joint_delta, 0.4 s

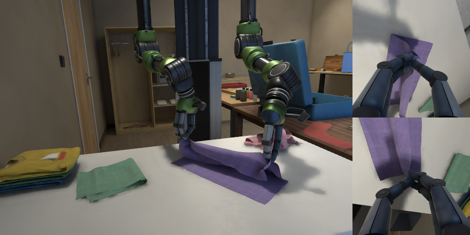R joints -31 -8 91 23 -89 66, 359 -40 889, 26 -12 -96, 76 -59 28, 0, tips 0 -3 143, 12 3 146, -12 3 146. L joints 9 -4 81 51 -42 112, 522 211 890, 22 -12 -97, 83 -49 25, 0, tips 0 5 145, 12 -4 146, -12 -5 147. Torso joints 838. Base. Camera 1127 37 1149, -96 -13 -24, -12 99 -4

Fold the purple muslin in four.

R536535436464489425500t500520487i500484491m500482491 L485520458551532462500t500477486i500518491m500519490 B500500500
